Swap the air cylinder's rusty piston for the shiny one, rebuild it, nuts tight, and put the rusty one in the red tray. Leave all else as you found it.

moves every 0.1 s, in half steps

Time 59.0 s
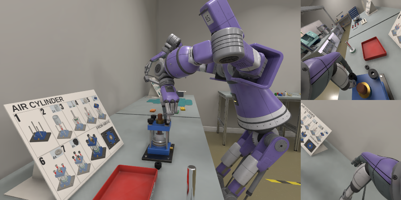C509 R509507528500600500400500503096t515488623i521606624m504606625r487607622e554485595 L517551426500600500489500599013t514472624i515433625m507455563r489457556e563483399

L502494499500608500500e566496448
L502500499500608500500t500502500m500500501
L501500502503610500500t501502500m500501505r500502504
L501500502503612500500i500499500m500500506r500501505
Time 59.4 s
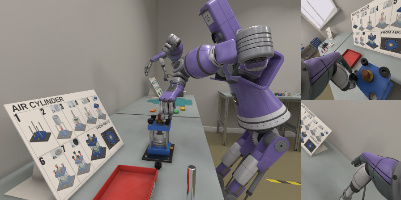C509 R509507528500600500400500503096t515488623i521606624m504606625r487607622e554485595 L517550426500600500558500582015t514474624i515432625m507456564r489457556e580485387

L502500499501608502500m499500506r501501505
L502500499500608500500m499500505r501501505
L500500500501602502500m500501504r500501505
L499500498503592503500m500501503r500501504
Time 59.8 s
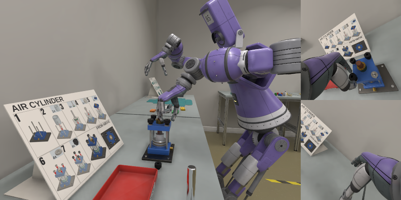C509 R509507527500600500400500503096t515488623i521606624m504606625r487607622e554485595 L517550426501600499600499505016t514475624i515431625m506457572r490459564e599494379

L499500498503588500500m500500502
L499498498503584500500
L499498498503580500500m500499501
L499500498502582499500
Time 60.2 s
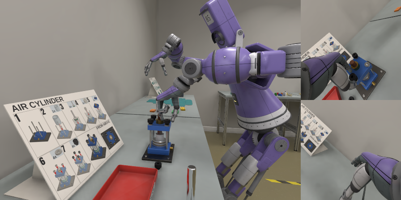C509 R509507528500600500400500503096t515488623i521606624m504606625r487607622e554485595 L517550426500600499583500444016t514475624i515431625m506457574r490460566e603496379

L499500498502586499500
L497500500501590502500
L497500500501598502500
L500500500500604500500e411480533
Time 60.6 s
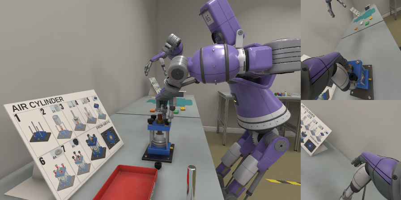C509 R509507527500600500400500503096t515488623i521606624m504606625r487607622e554485595 L517550426500600500528500404016t514475624i515431625m506456574r490460566e591493382

L500500500500610500500
L498500501499612498500
L498502501499612498500e405492559
L500502500497612500500
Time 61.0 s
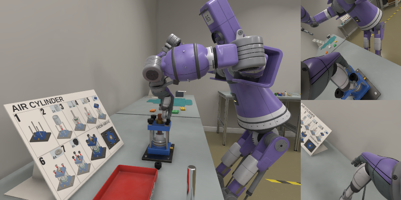C509 R509507527500600500400500503096t515488623i521606624m504606625r487607622e554485595 L517550426500600501448501414016t514475624i515431625m506456574r490460566e571490392

L502502499497612500500e430486559
L502506499497608500500
L499506498497590500500e461492540
L499506498497566500500
